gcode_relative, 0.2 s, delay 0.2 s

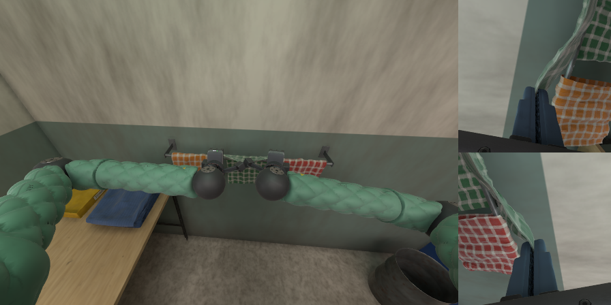R 668 -96 444, 94 -19 -27, 28 2 96, 2. L 654 120 441, 96 5 -27, -27 -1 -96, 2. Base. Head 8 35. Camera 151 13 822, 81 11 -58, 14 -99 0

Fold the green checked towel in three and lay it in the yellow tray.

T1 G91 G1 X12.0 Y0.2 Z37.3 A-0.1 B4.0 C0.0 S0.0
T2 G91 G1 X11.9 Y1.4 Z37.0 A0.1 B3.9 C-0.1 S0.0
